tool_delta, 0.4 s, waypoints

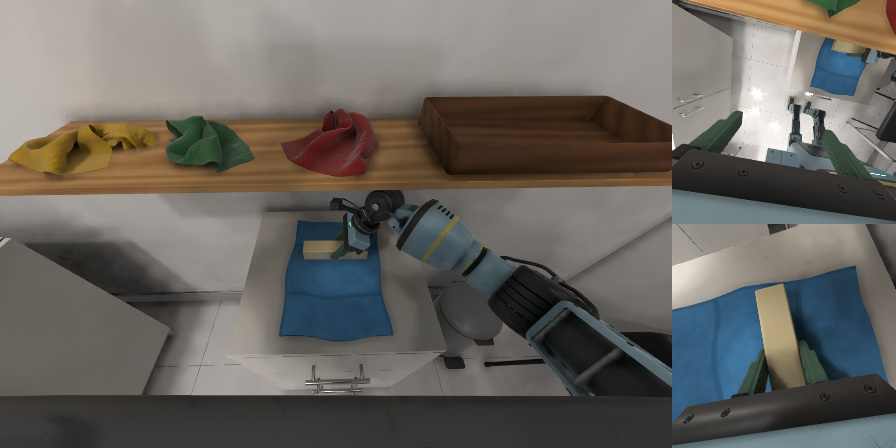R -1 528 370, -54 84 -1, 0 1 100, 40. L -284 41 140, 0 100 0, 100 0 0, 110. Base. Head 0 49. Camera 1324, 0 75 66, 100 0 0

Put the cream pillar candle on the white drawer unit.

R494499508500500500494 L500500500 E500499
